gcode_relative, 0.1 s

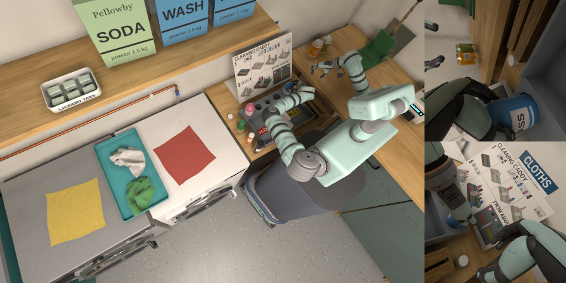R 398 -341 184, 0 0 -100, 94 34 0, 42, tips 13 12 104, 18 66 105, 3 67 105. L 454 -219 94, 64 17 -75, -26 97 0, 45, tips 12 -8 104, 18 -66 106, 3 -67 106. Base. Camera 72 708 1234, 29 -26 -92, -58 -81 4

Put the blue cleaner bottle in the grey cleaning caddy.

T1 G91 G1 X0.0 Y0.0 Z0.0 A0.0 B0.0 C0.0 S42.5
T2 G91 G1 X0.0 Y0.0 Z0.0 A0.0 B0.0 C0.0 S46.0
T2 M100 (thumb) -1.1 1.3 0.0
T2 M100 (middle) -0.1 -1.0 -1.1
